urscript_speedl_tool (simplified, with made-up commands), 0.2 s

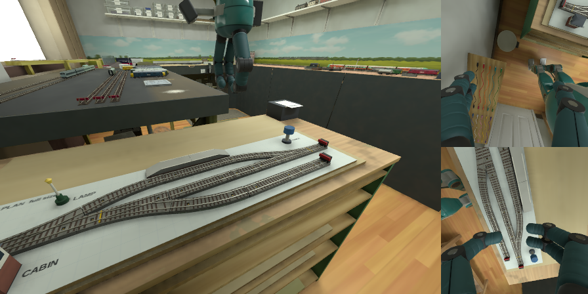R 20 58 324, 0 100 1, -25 -1 97, 35, tips 0 -27 129, 12 25 131, -12 25 131. L -388 -86 -228, 0 100 0, 79 0 61, 126, tips 0 75 145, 12 -74 147, -12 -74 147. Base. Head -43 30. Camera 256, 0 49 87, 100 0 0

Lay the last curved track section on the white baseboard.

halt
